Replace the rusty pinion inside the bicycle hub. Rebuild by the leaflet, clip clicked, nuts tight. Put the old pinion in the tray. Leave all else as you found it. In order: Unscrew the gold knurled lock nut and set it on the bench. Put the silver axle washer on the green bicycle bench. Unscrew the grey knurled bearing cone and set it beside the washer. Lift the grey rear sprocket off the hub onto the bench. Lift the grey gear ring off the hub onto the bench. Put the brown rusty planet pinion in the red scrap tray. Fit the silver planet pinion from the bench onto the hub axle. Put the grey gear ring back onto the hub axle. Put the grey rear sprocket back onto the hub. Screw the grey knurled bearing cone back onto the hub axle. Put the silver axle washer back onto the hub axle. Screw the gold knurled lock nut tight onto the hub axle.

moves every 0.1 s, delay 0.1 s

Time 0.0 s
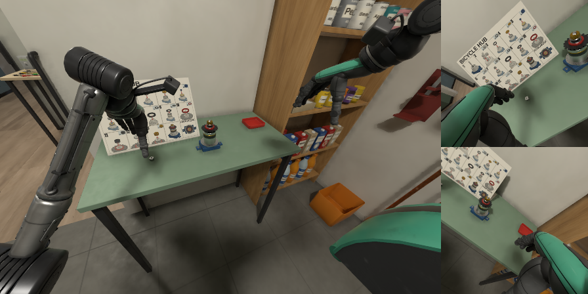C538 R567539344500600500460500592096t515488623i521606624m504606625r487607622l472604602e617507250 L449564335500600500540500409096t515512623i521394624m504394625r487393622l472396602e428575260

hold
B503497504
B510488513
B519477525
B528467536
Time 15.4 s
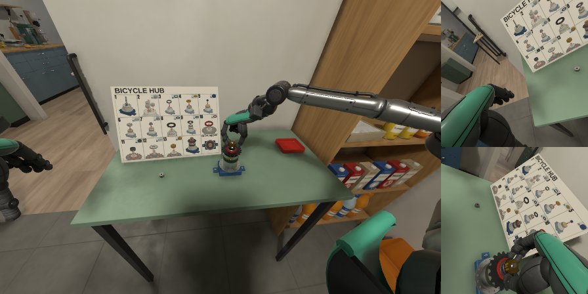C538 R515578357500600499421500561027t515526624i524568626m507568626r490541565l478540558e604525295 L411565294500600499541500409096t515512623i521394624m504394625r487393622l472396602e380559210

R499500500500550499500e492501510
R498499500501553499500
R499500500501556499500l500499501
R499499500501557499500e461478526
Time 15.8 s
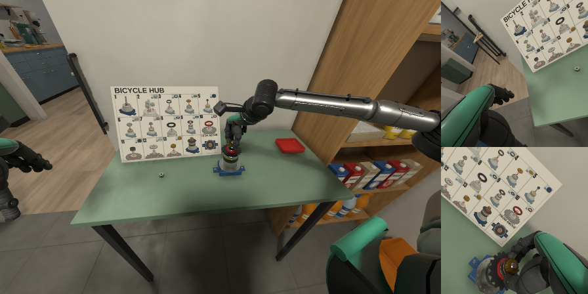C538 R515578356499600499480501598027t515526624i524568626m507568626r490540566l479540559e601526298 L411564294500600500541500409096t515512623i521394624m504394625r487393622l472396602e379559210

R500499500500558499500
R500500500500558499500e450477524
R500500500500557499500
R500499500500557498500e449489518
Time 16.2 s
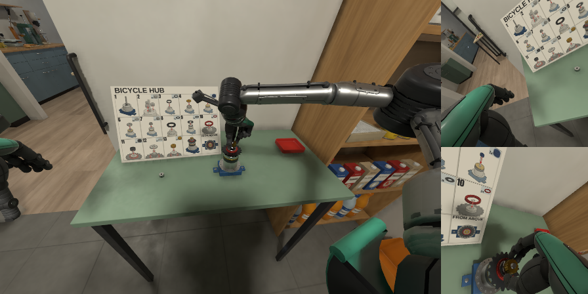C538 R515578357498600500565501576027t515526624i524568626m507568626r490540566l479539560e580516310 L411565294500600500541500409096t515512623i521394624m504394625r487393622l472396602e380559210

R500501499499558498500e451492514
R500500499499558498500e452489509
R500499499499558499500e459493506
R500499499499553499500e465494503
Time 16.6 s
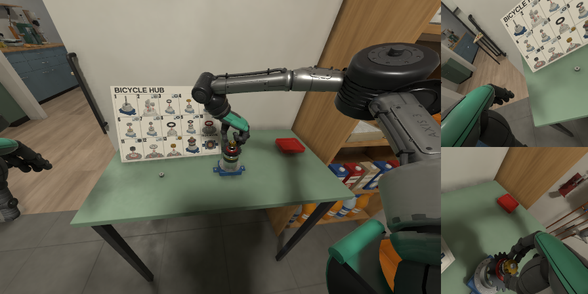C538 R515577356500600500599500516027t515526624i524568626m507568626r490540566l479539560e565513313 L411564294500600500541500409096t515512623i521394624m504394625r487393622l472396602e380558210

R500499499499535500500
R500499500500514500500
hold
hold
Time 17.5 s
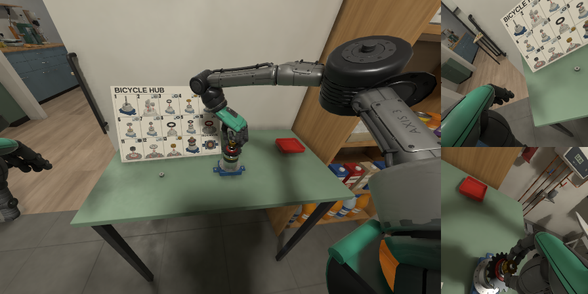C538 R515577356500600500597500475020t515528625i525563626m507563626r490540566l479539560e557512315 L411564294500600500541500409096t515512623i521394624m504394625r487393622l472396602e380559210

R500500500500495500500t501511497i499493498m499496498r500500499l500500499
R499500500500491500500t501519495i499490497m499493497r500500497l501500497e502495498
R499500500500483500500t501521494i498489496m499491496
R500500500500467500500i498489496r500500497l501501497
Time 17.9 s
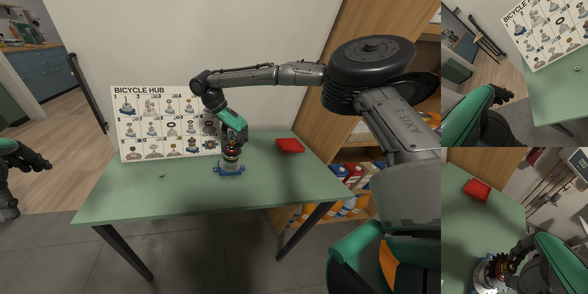C538 R515577356500600500598500482018t515528624i524562626m506562626r490540565l479539559e557512314 L411564294500600499541499409096t515512623i521394624m504394625r487393622l472396602e380559210

R500500500500453500500t501520494i498488496m500490496r500500497l501500497e525490492
R500500500500445500500t501521493m500490495r500500497l500500498
R500500500500443500500t501522493i497487496m500489495r500500497l500500498e540494487
R499500500500443501500r500500497l500500498
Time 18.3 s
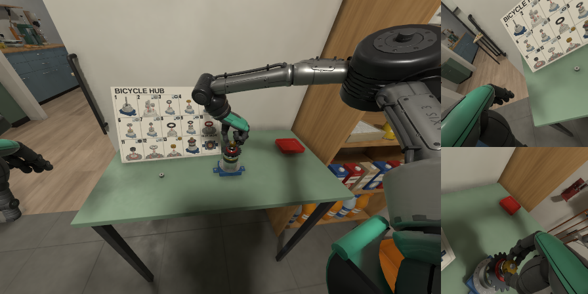C538 R515578357500600500587500549017t515529624i525562626m505562625r490540560l479539555e570508310 L411565294500600499541499409096t515512623i521394624m504394625r487393622l472396602e380559210

R499500499500443501500r500501497l500501498e554520486
R499500499500443501500
R500500499500443500500
R499500499500442500500i497486495r499501499l500501499
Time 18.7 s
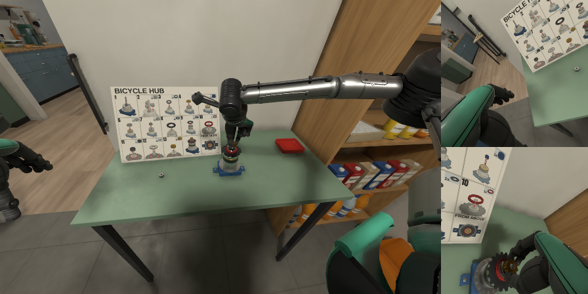C538 R515578357500600500535500594017t515530624i524562626m505562626r491541557l479540553e586514305 L411565294500600500541500409096t515512623i521394624m504394625r487393622l472396602e379559210

R499500499499443501500
R500500499499446501500
R500500499499448501500t502520493r500502499l500501499
R500500498499450501500
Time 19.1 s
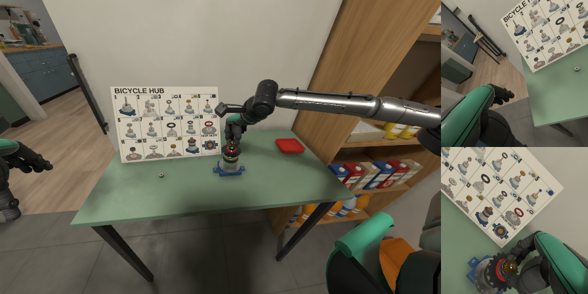C538 R515578357501600500457500590017t514530624i524562626m505563626r490541557l478541552e602524296 L411565294500600499541499409096t515512623i521394624m504394625r487393622l472396602e379559210

R501500499499452501500
R501500499499452501500
R501500499499450500500e487505515
R501500499498448500500
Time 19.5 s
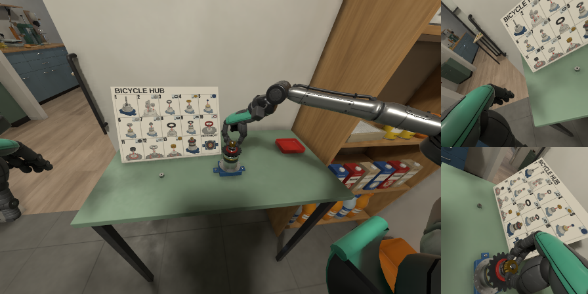C538 R515578357501600501410500543017t514530624i524562626m505563626r490543556l478542551e603528296 L411565294500600499541500409096t515512623i521394624m504394625r487393622l472396602e380559210

R501500499498445500500
R501500499498443500500
R501500499498443500500
R501500499499443500500e450496528
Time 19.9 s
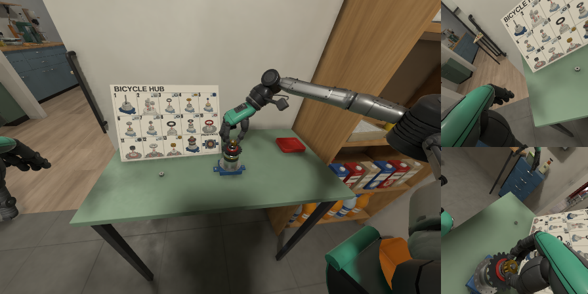C538 R516577356500600501405501469017t515530624i524562626m505563626r490543556l478542551e593528305 L411564294500600500541500409096t515512623i521394624m504394625r487393622l472396602e380558210

R501500499499442500500
R501500499500442499500e447495519
R501500499500443499500
R501499500500443499500e454492509
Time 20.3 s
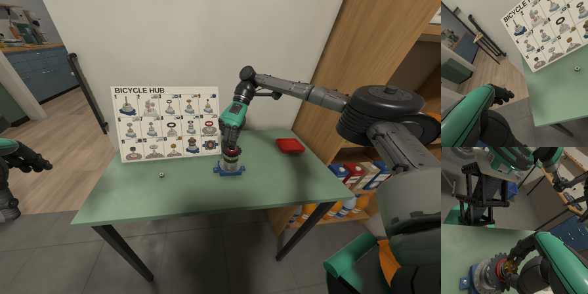C538 R515578357499600500456500410017t514530624i524561626m505562626r490543556l478542551e573528315 L411565294500600499541499409096t515512623i521394624m504394625r487393622l472396602e380559210

R500500499500444499500e458477503
R500499499500448499500e466468497
R501499500500467499500
hold
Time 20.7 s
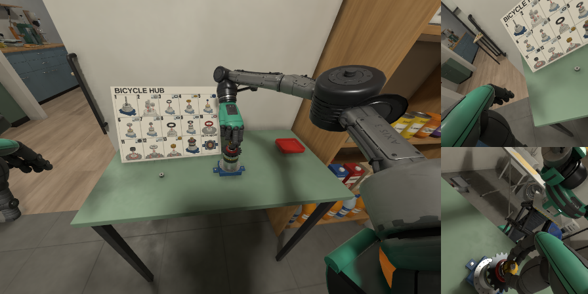C538 R515577356499600500532500405017t515529624i524561626m505562625r490543556l478542551e556520317 L411565294500600499541500409096t515512623i521394624m504394625r487393622l472396602e380559210

R501499500500498500500
hold
hold
hold
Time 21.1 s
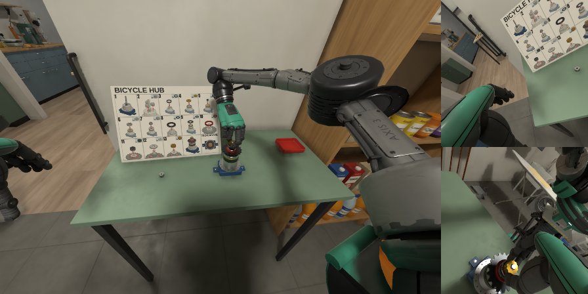C538 R515577356500600499543499410017t514529624i524561626m505562625r490543556l478542551e554519317 L411564294500600500541500409096t515512623i521394624m504394625r487393622l472396602e380559210

R501499500501501500500t501511497i499494498m500494498
R500500500501503500500t499500500i500499500m500500501
R500499500500509500500t500499500i500501500m500501500e502499499
R500500500500518500500t500499500i500501500m500502500
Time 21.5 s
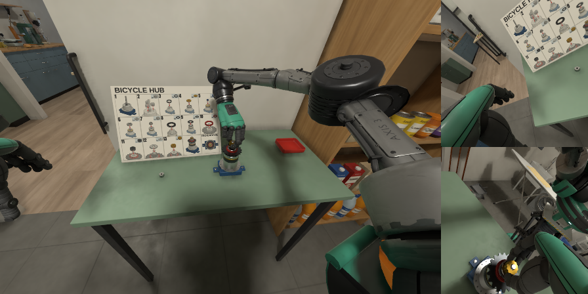C538 R515577356500600500541500409019t514528624i524562626m505562626r490543556l478542551e554519317 L411564294500600500541500409096t515512623i521394624m504394625r487393622l472396602e380559210

R500500500500534500500t501499500i500502500m500503500e514501499
R501500500500548500500t501498500i500502500m500503500
R501499500500555500500t501496500i499504500m500503500
R501500500500557501500t500498500i500505500m500503500r500499502l500499501e550511491
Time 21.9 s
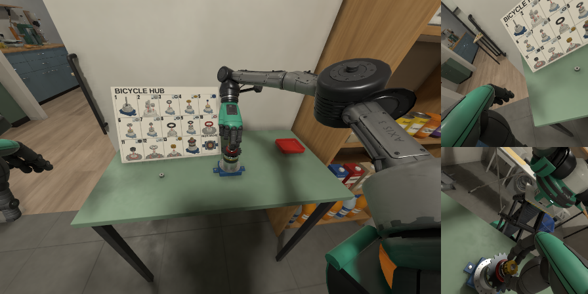C538 R515578357501600500499500400024t514526625i524564626m505565626r490543556l478542551e560520317 L411565294500600500541500409096t515512623i521394624m504394625r487393622l472396602e380559210

R501499500501558501500t500501500r500497503l501497503
R501499500500558501500i500501499m501501499r500498506l500499504
R500498499500558501500r500499504l500499503
R500499498500558501500l500501504
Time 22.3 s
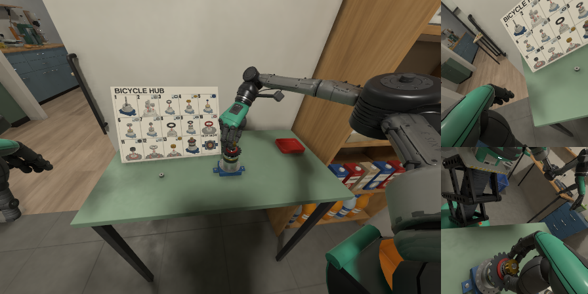C538 R516578357501600500428501431028t515525625i524568626m506568626r490540559l478540554e580523311 L411565294500600499541499409096t515512623i521394624m504394625r487393622l472396602e379559210

R500499498501558501500r500500502
R500499499501557501500
R499498499501554501500r500500502l500500501
R499499499501551501500r500500502
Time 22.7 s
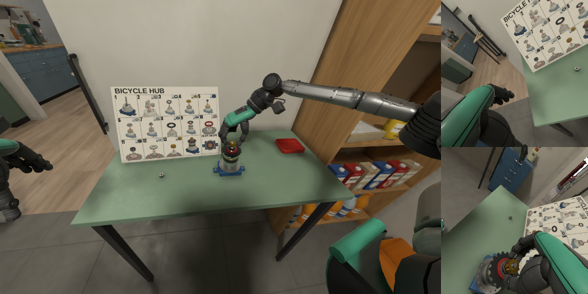C538 R516578357501600499400501505028t515525625i524568625m506568625r490540563l478541557e598525300 L411565294500600500541500409096t515512623i521394624m504394625r487393622l472396602e379559210

R498499499501548500500r500500502
R498499500501547500500r500500502l501499501e506504495
R499499500501547500500e500506502
R500500500501550500500
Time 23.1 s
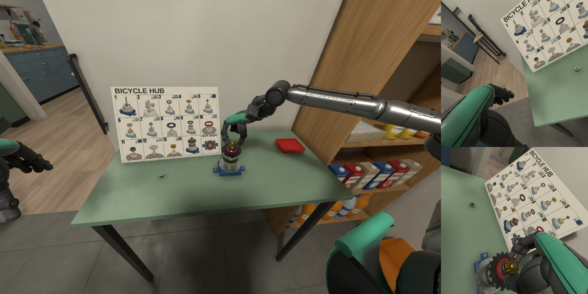C538 R515577356500600499426501567028t515525625i524568625m506568625r490540565l478540558e604526295 L411565294500600500541500409096t515512623i521394624m504394625r487393622l472396602e380559210

R499499500501553500500l500499501
R498498500501556499500
R499499500501557499500e460479527
R499499501501558499500
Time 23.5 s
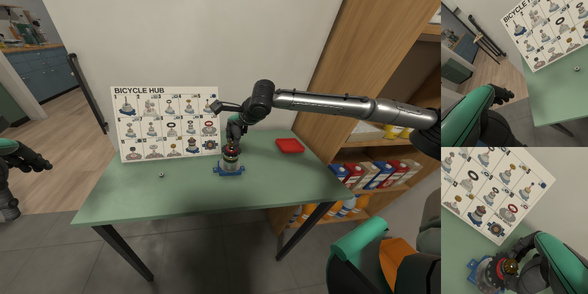C538 R515577356499600499490501599028t515525625i524568625m506568625r490540566l478539560e598524300 L411564294500600500541500409096t515512623i521394624m504394625r487393622l472396602e379559210

R500499501500558499500e448478525
R499499500500558499500
R500499499500557498500e450489518
R500501499499557498500e450491514
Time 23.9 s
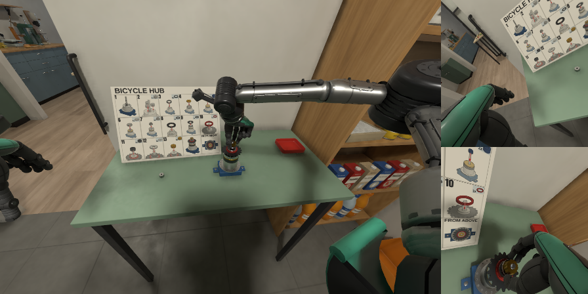C538 R515577357498600500565501576028t515525625i524568625m506568625r490540566l478539560e580516310 L411565294500600500541500409096t515512623i521394624m504394625r487393622l472396602e380559210

R500500499499557499500e452488509
R500499500499558499500e459493506
R500498500500554499500e464493503
R500499499499535499500
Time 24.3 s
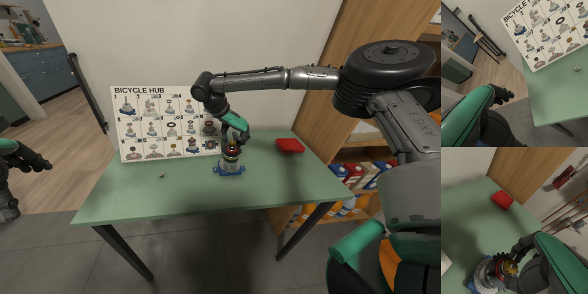C538 R515577356499600500600501506028t515525625i524568625m506568625r490540566l478539560e562513314 L411564294500600500541500409096t515512623i521394624m504394625r487393622l472396602e380559210

hold
R501500500500502500500
R501500500
hold
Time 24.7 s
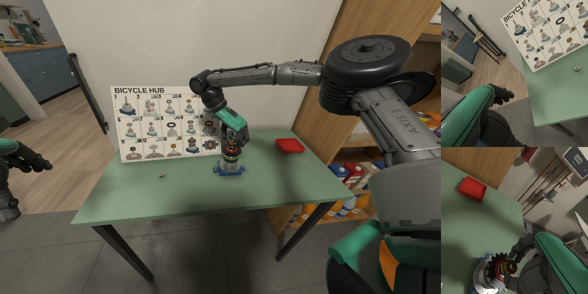C538 R515577356500600500597500475028t515525625i524568625m506568625r490540566l478539560e556512315 L411564294500600499541500409096t515512623i521394624m504394625r487393622l472396602e380559210

Rt500504500i500498500m500498500
R500500500t500506500i500496500m500495500
R500500500500499500500t500503500i500496500
Rt500500499i500496500m500495500
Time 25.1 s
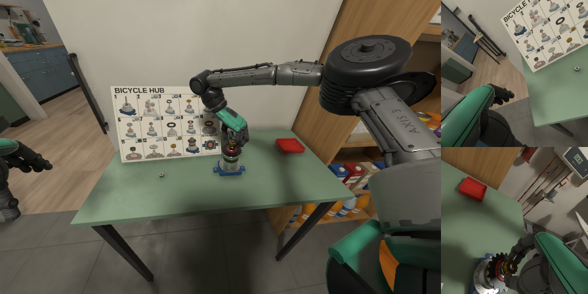C538 R515577357500600500597500475022t515528625i524565625m506565625r490540566l478539560e556512315 L411564294500600500541500409096t515512623i521394624m504394625r487393622l472396602e380559210

R501500500500498500500i500496500m500495500
R501500500500497500500t501506499i500499500m500499500
R500500500500496500500t502515497i499497499m500497498r500500498l501501498
R499500500500491500500t502523493i499493497m499494496r500500497
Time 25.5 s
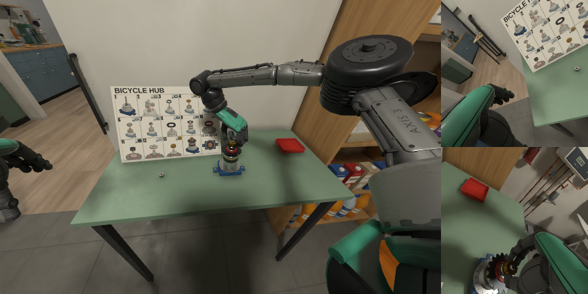C538 R515577357500600500598500478021t515527624i524563625m506562626r490540566l478539560e556512315 L411564294500600500541500409096t515512623i521394624m504394625r487393622l472396602e380559210

R500500500500483500500t502523493i499491497m499491496r500500497l501500497
R501500500500467501500i499490497m500489496r500500497l501500497e515489494
R501499500500453501500r500500497
R501500500500445500500t501514496i498493498m500492497r500500497l500500498
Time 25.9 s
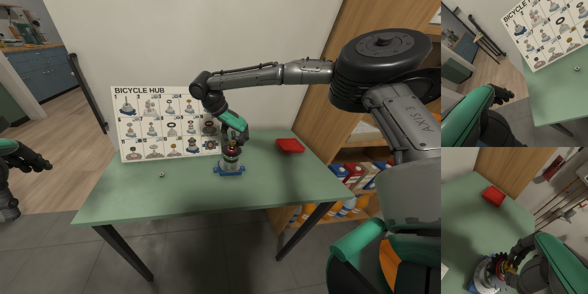C538 R515577357500600500599500512018t515530624i524563625m506563625r490540562l479539556e560510313 L411565294500600500541500409096t515512623i521394624m504394625r487393622l472396602e380559210

R500500500500443500500t501517495i498492498m499491496r500500497l500500498e540496488
R499500499500442500500t500519494i498491497m499491496l500500498e547506487
R499500499500443501500t500521493i499490497m500490496r500501497l500501498e554520486
R499500499500443501500m500490495l500501498
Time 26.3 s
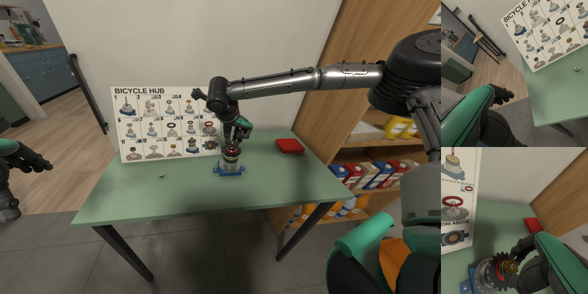C538 R515578357500600500560500580018t516531624i524564625m505563625r490540559l479540553e575509309 L411565294500600500541500409096t515512623i521394624m504394625r487393622l472396602e380559210

R500499500500443501500m500489495
R500499500500443500500r499501499l500501499
R500500499500443500500
R500500499500446501500
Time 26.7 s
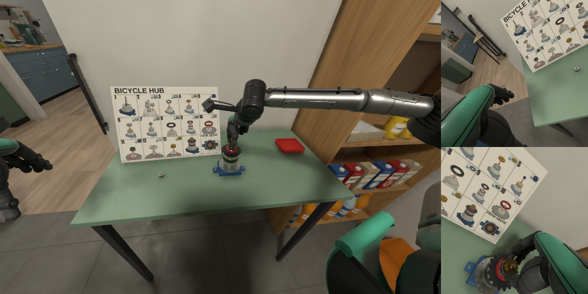C538 R515577356501600499485501599018t515531624i524563625m505563625r490541557l478541551e596519301 L411564294500600500541500409096t515512623i521394624m504394625r487393622l472396602e379559210

R500500499500448501500r500502499
R500500499500450501500
R500499499499451501500
R500499500499452501500
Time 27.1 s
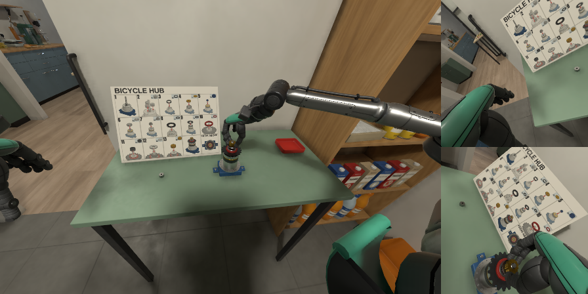C538 R515578356500600500423500564017t514531624i524563625m505564625r490543556l478541551e604527295 L411565294500600499541500409096t515512623i521394624m504394625r487393622l472396602e379559210

R500500500500450500500e486505515 Le500501500
R500500499500448500500
R500500499500445500500
R500499499499443501500
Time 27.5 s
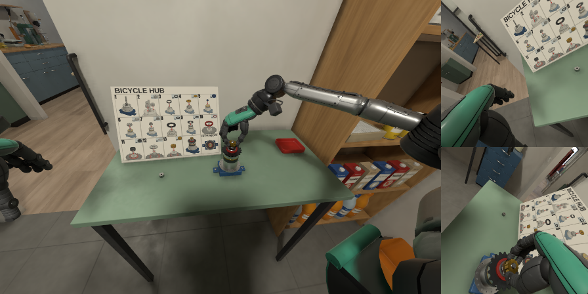C538 R516577357500600500400500499017t515531624i524563625m505564625r490543556l478541551e599529300 L411564294500600500541500409096t515512623i521394624m504394625r487393622l472396602e380559210

R500499499499442500500e455496529
R499499499500442500500
R499499499501442500500
R500500499500443500500e448497519
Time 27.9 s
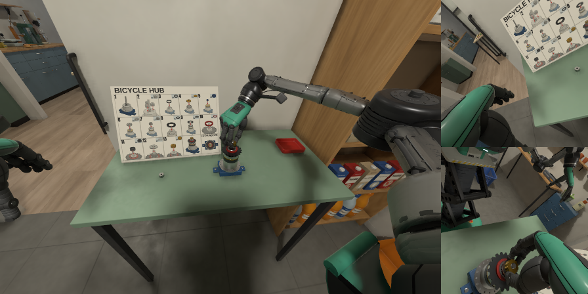C538 R515577357499600500431499427017t514531624i524563625m505563625r490543556l478541551e583528311 L411564294500600499541500409096t515512623i521394624m504394625r487393622l472396602e380559210

R500500499500443499500
R500499499501443498500e454488508
R499500498501443499500e458477503
R500499498501448499500e465467498
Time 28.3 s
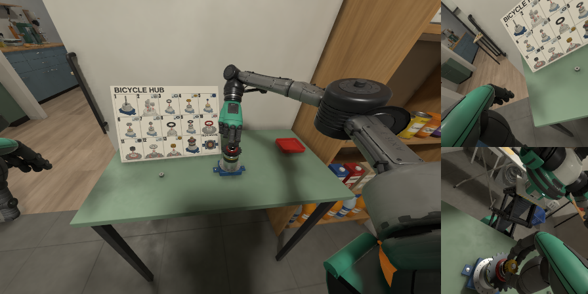C538 R515577356499600499504499400017t515530624i524562625m505562625r490543556l478541551e563527317 L411564294500600499541500409096t515512623i521394624m504394625r487393622l472396602e380559210

R501499499501466499500
hold
Rt498521493i498490496
hold
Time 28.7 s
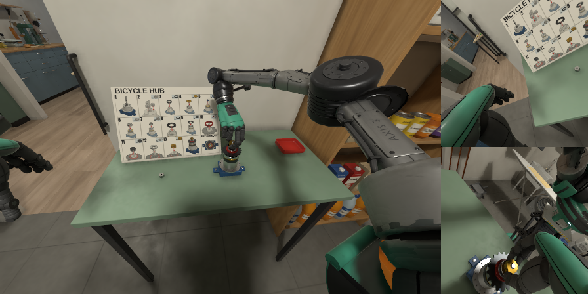C538 R515577357499600499543500410017t516530624i524562625m505562625r490543556l478541551e554519317 L411565294500600499541499409096t515512623i521394624m504394625r487393622l472396602e380559210

R501499499501500499500
hold
hold
R501499499501501499500t499515496i498494498m501493497
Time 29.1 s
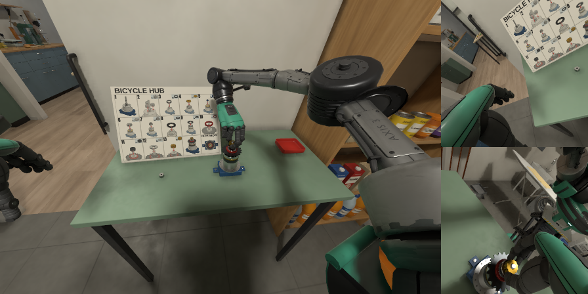C538 R515577356499600499543499410017t515530624i524562625m505562625r490543556l478541551e554519317 L411565294500600499541499409096t515512623i521394624m504394625r487393622l472396602e380559210

R501499499501503499500t500504499i499498499m500498499
R501499499501509499500t500499500i500501500m500501500
R500500500501518499500t500499500m499502500e505501500
R501500500501534500500t500499500i500502500m500503500
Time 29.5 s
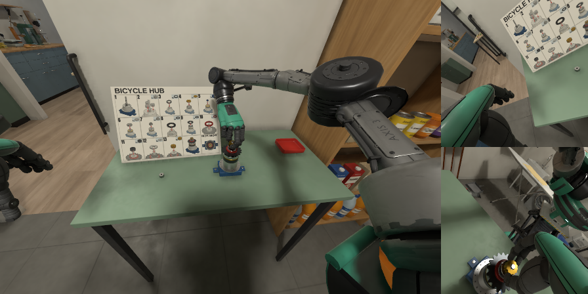C538 R515577356500600499536499407021t515527625i524563625m505562625r490543556l478541551e554519317 L411565294500600499541500409096t515512623i521394624m504394625r487393622l472396602e380559210

R501500500501549500500t500499500i500502500m500503500
R502500500500556500500t500498499i500502500
R502500501500558500500
R502499500500558500500m500501500e555508486
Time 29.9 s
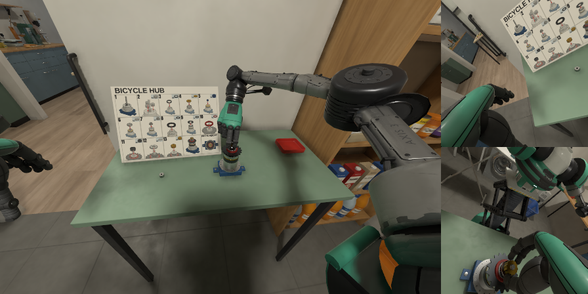C538 R515578356500600500471500404026t515525624i524565625m505566625r490543556l478541551e564521316 L411565294500600500541500409096t515512623i521394624m504394625r487393622l472396602e380559210

R501499500500559500500t501500500m500502500r500498502l500499502e559512481
R501499500501559500500t500501500i500501500r500499504l501497503 Le499498498
R501498500501558500500m501501500r500497504l501498505
R501498499501558501500i500502500r500499505
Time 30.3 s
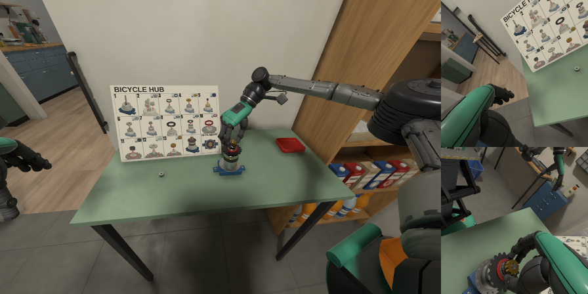C538 R515577356501600500410501456027t515525624i524566625m505567625r490542559l479539554e585524309 L411564294500600499540499409096t515512623i521394624m504394625r487393622l472396602e380559210

R500500499501558501500r500500504l500499503
R499499499501555501500r500500504l500500502
R499499500501551501500r500500502l500500502
R499499500501548501500r500500502
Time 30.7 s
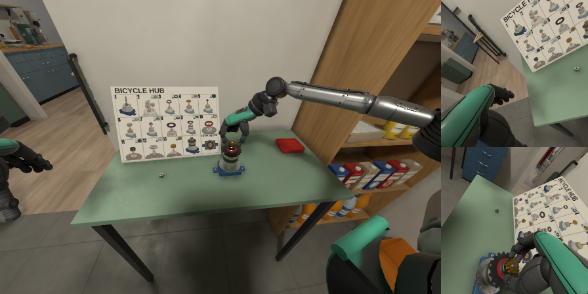C538 R515577356501600499405501532027t515526624i524568625m506567625r490540564l478538558e601526298 L411565294500600499541499409096t515512623i521394624m504394625r487393622l472396602e379558210

R499499499501547500500l500500501e507504494
R499499499501547500500
R499499500501550500500r500500501e492500509
R499498500501553499500
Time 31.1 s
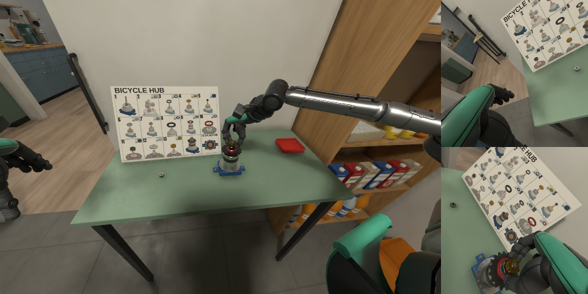C538 R515577356499600499445501583027t515526624i524568625m506568625r490541565l478538559e604527295 L411564294500600499541500409096t515512623i521394624m504394625r487393622l472396602e379558210

R499499500501556499500
R499499501501557499500e460479527
R499499501501557499500
R499499500501557499500e448478525
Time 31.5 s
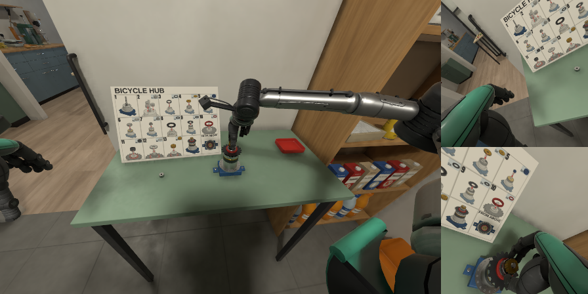C538 R515577357499600499520501598027t515526624i524568625m506568625r490541566l478539559e594523303 L411565294500600500541500409096t515512623i521394624m504394625r487393622l472396602e379559210

R500500499500558498500
R500498500500558498500e450489518
R500500500500557499500e451489513
R500500500500557499500e454487508
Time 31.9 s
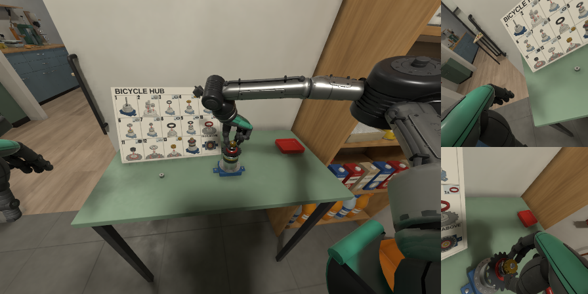C537 R515578357499600500585501553027t515526624i524568625m506568625r490541566l478539559e575517312 L411565294500600499541500409096t515512623i521394624m504394625r487393622l472396602e380558210

R500499500500558499500e458490505
R500498500499554499500e465494503
R500499500499535500500
hold
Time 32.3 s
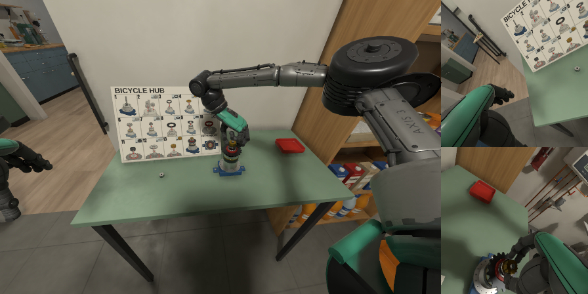C538 R515577356500600500598500479027t515526624i524568625m506568625r490541566l478539559e558512314 L411565294500600500541500409096t515512623i521394624m504394625r487393622l472396602e380558210

R501499500500502500500
hold
R500500500t500501500i500499500m500498500
R500500500500499500500t500504500i500497500m500496500
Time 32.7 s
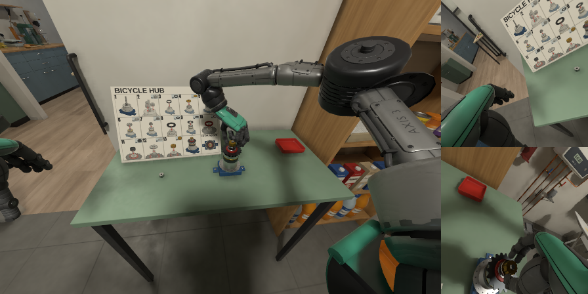C538 R515577357500600500597500474027t515525624i524568625m506568625r490541566l478539559e556512315 L411564294500600500541500409096t515512623i521394624m504394625r487393622l472396602e379558210

R500500499m500496500
R501500499500498500500t500500501i500497500m500496500
Rt500498500i500497500m500496500
R500500500500498500500i500497500m500496500
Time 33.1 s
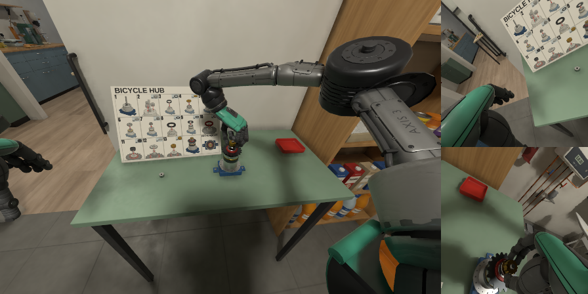C538 R515577356500600500597500476022t515526625i524564625m506563625r490541566l478539559e557512315 L411564294500600499541500409096t515512623i521394624m504394625r487393622l472396602e380558210

R500500500500496500500i500497501m500500501
R499500500500490500500i500496500m500501500
R499500500500482500500t500505499i499499499m500498499
R499500500500467500500t501512498i499496498m500494498r500500498l501501499e515490494
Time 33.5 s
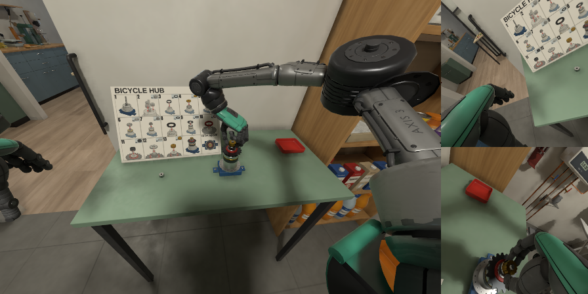C538 R515577356500600500599500486022t515525624i524562626m506562625r490541566l478539559e557512314 L411564294500600500541500409096t515512623i521394624m504394625r487393622l472396602e379558210

R500499500501453500500t502519495i498492497m500491496r500500497l501501497
R500499500501445500500r500500497e534488488
R500500500500443500500t501517495i498490497m499491496r500500497l501500498
R499500500500443500500t500518494m499490496r500500497l501501498
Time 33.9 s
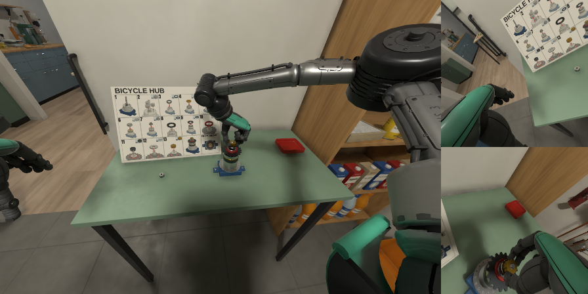C538 R515577357500600500587500549017t516529624i524563625m507560625r490541563l479539556e566508311 L411565294500600500541500409096t515512623i521394624m504394625r487393622l472396602e379558210

R499499500500443500500r500500497l500500498e552518486
R499499499500443501500r500500497l500500498
R499499500500443501500r500500497l500500498e554533479
R499499499500443500500
